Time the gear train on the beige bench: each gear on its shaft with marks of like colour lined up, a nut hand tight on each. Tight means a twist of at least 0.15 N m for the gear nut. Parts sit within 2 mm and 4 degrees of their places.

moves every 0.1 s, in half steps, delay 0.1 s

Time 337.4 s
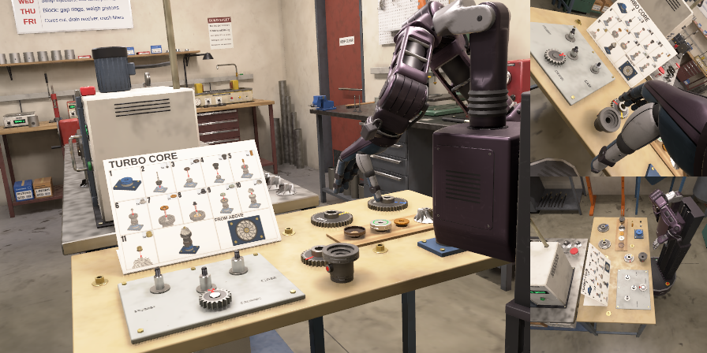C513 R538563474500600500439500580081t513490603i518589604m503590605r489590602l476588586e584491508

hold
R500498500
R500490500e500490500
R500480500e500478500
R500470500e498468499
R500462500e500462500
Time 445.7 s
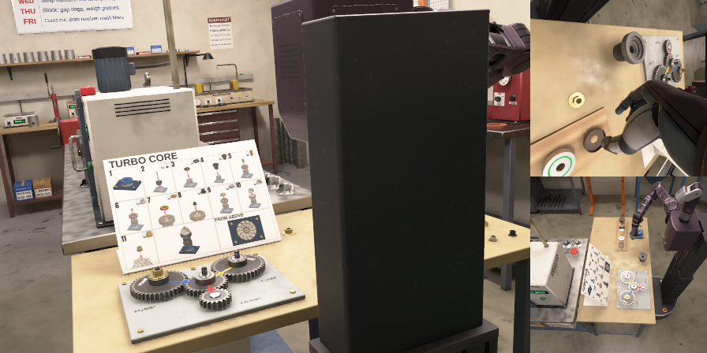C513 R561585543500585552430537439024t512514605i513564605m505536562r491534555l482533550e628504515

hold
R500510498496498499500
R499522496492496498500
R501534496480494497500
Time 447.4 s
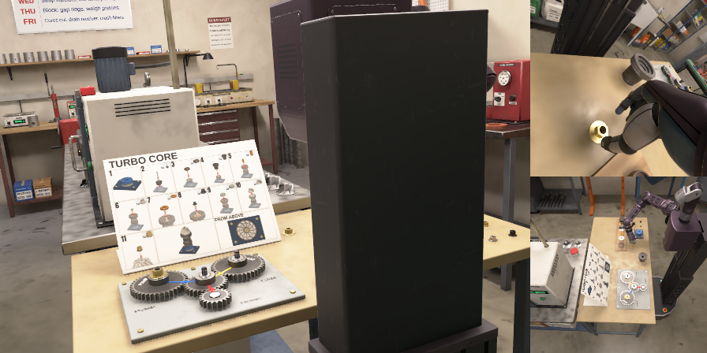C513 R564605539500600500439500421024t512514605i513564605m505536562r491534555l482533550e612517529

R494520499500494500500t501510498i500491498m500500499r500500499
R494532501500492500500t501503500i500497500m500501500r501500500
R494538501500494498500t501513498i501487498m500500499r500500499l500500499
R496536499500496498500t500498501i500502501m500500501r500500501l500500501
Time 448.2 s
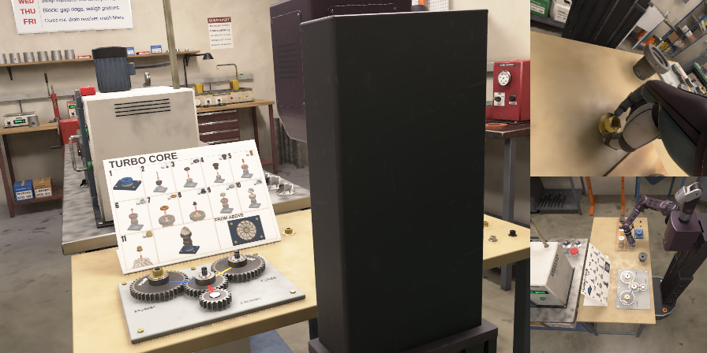C513 R563615540500600500443500418017t513518605i513560605m505536563r492534556l482533550e606523531

R499500498t500499500
Rt500507500i500495500
Ri500495500
Ri500495500
Rt500505500i500495500
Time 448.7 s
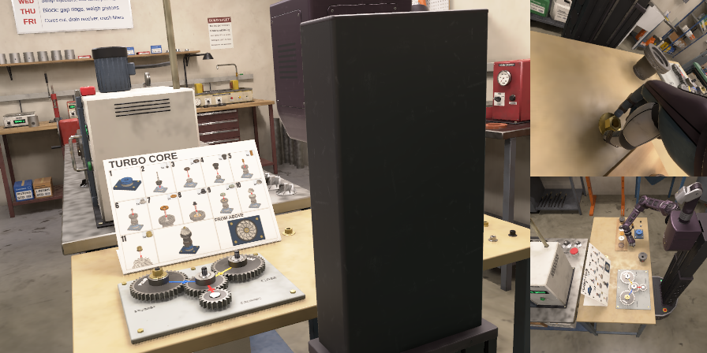C513 R563615540500600500443500418011t513523605i513557605m505536563r492534556l482533550e606523531

Rt500505500i500495500
Rt500505500i500495500
Rt500504499i500496499
Rt501509497i502491497m500500498r500500498l500500498
Rt501515495i502486495m500500497l501500498
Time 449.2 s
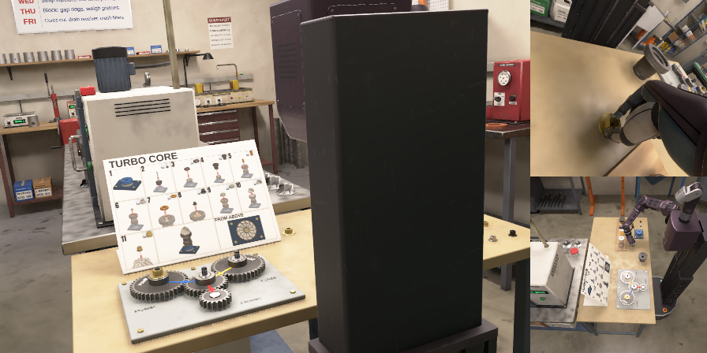C513 R563615540500600500443500418007t513526605i513554606m505536563r492534556l482533550e606523531

Rt501516494i502485495r500500497
Rt501516494i502485495m500500497l501501498
Rm500500497r500500498
Rr500500498l501500498
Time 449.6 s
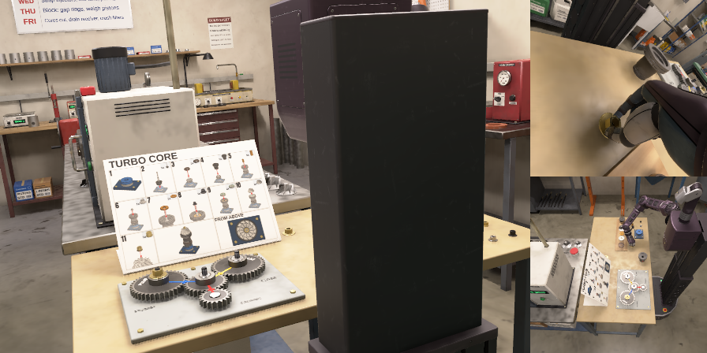C513 R563615540500600500443500418005t513527604i513554605m505537559r492534553l482533548e606523531

Rm500500497r500500498l500500498
hold
Rm500500497r500500498l500500498
R498492500
R498484500m500500498r500500498l500501498
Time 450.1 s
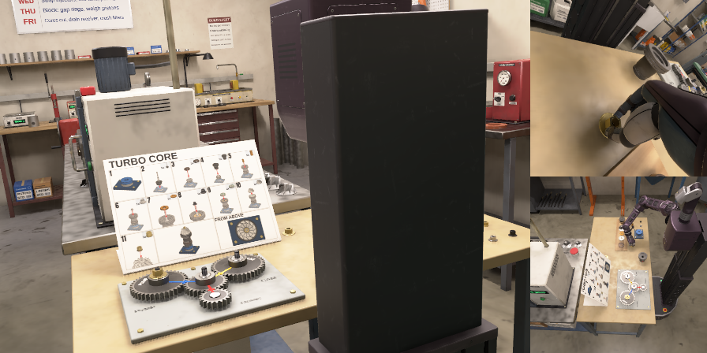C513 R563615540500600500443500418005t513527604i513554605m505537555r492533550l482533545e606523531

R499472498
R499456498502502500500
R489428502506512501500m500501499r500501499l500501499
R477408503514522503500
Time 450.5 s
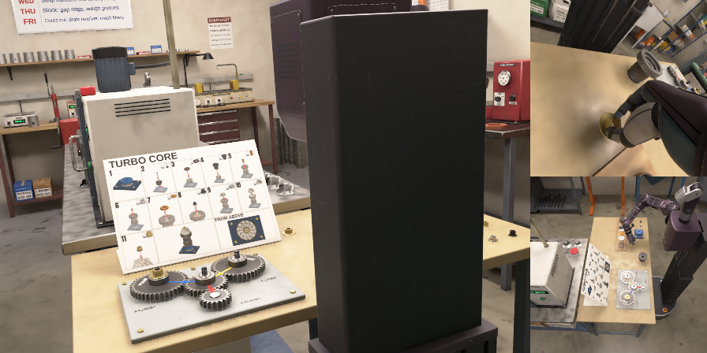C513 R563608540500600501442501419005t513527604i513554605m505537554r492533549l482534544e609519531

R452412505523526506500
R428428507533528510500e521464491
R409452511537528517500r500501499e506478501
R401470509535524525500
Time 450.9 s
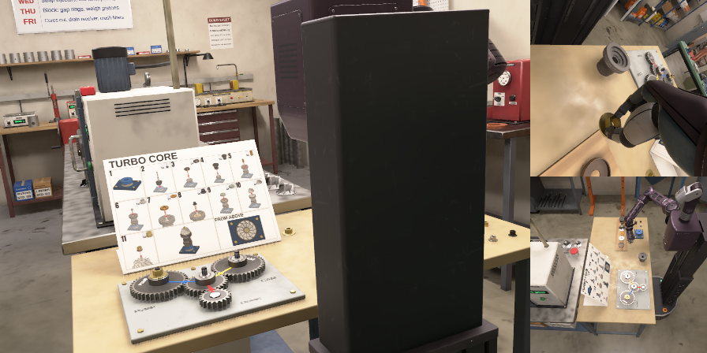C513 R551591542497598521427512432006t513527604i513554605m505538553r492534548l482535543e617510527

R396484504529522532500
R393492499524520537500
R388496488517518539500
R386498479507518541500
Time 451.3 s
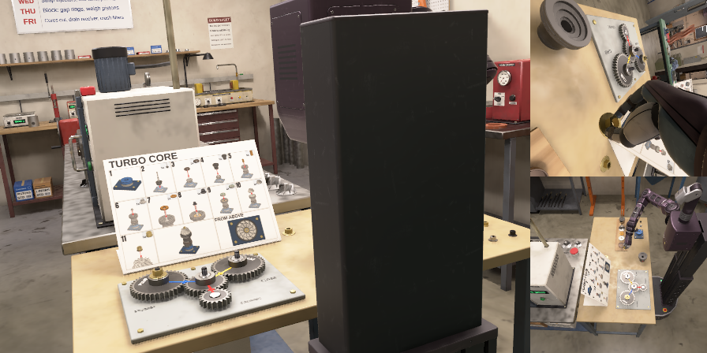C513 R526587544478588543414504448006t513527604i513554605m505538553r492535547l482535543e612516530

R386500469492518535500
R390502459477520525500
R399502451467522511500
R408502447459524498500
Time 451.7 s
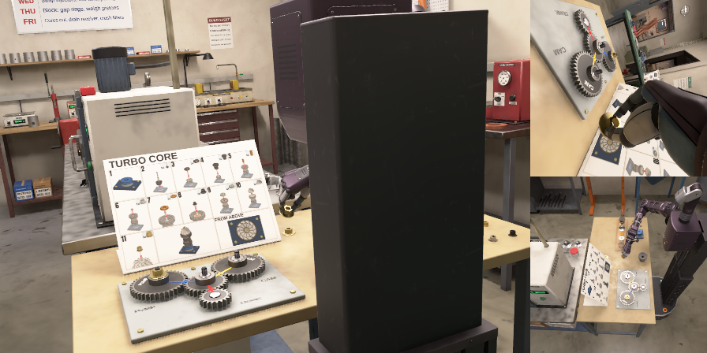C513 R505587537467587537410483460006t513527604i513554605m505538553r492535547l482535543e604530529

R418502445458524488500
R425504445458524480500
R428508448463526473500
R427516452468528470500
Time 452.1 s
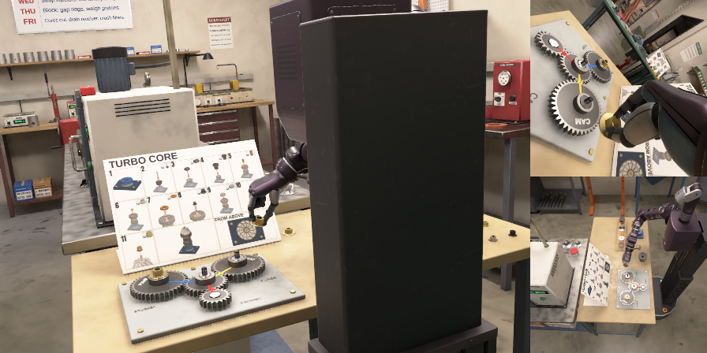C513 R489588525481597513403484482006t513527604i513554605m505538553r492535547l482535543e588542530

R432532459477528474500
R441544470486526482500
R465536481494518490500
R487520493
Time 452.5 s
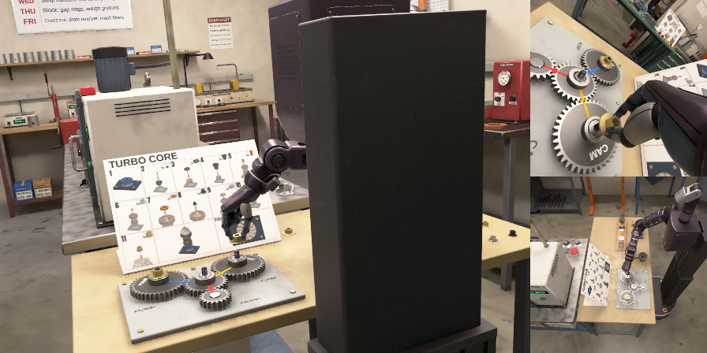C513 R476595518499600500400499503006t513527604i513554605m505538553r492535547l482535543e568551527

R499510498500502500500
hold
hold
R498498500502500500500
hold
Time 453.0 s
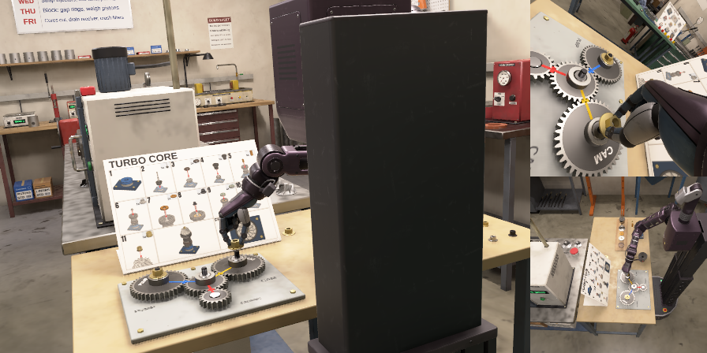C513 R476597517500600499400500505006t513527604i513554605m505538553r492535547l482535543e565553525

hold
hold
R501502496
R501506496
R501508496
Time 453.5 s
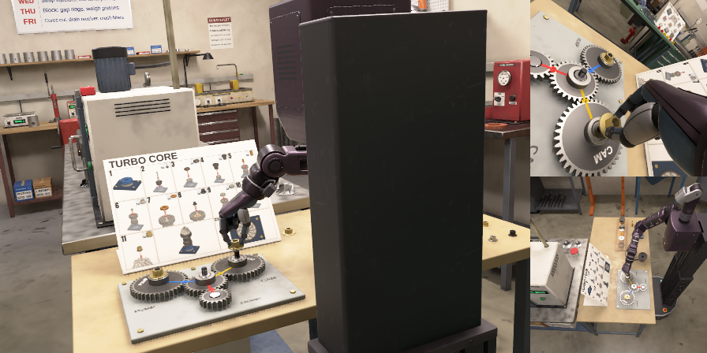C513 R476597517500600500400500505006t513527604i513554605m505538553r492535547l482535543e566553525

R500508498
R499510498
R499510498
R499508498
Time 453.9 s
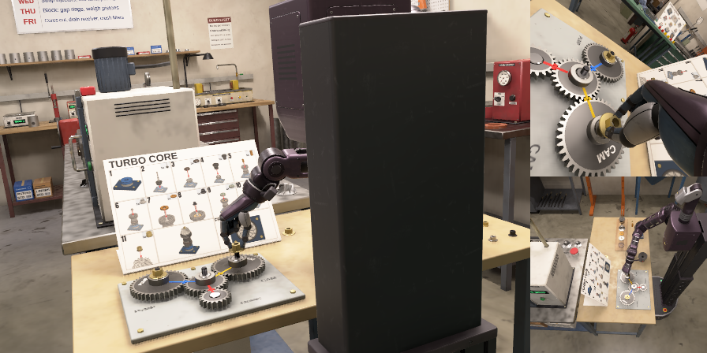C513 R476600517500600500400499505006t513527604i513554605m505538553r492535547l482535543e566554524

R498508500
R498508500
R499508498
R499510498
